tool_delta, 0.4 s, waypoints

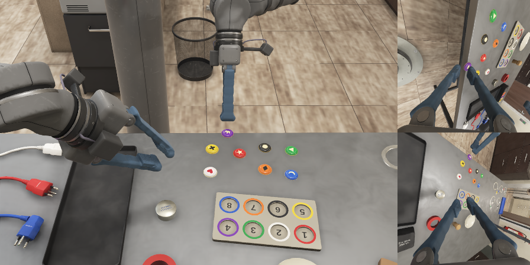R -66 478 443, 57 75 33, 67 -66 34, 16. L 71 623 711, -1 82 -58, -2 -58 -82, 19. Camera 1383, 0 69 72, 100 0 0

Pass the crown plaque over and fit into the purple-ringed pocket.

R528536555459502497500 L499502528481501497500
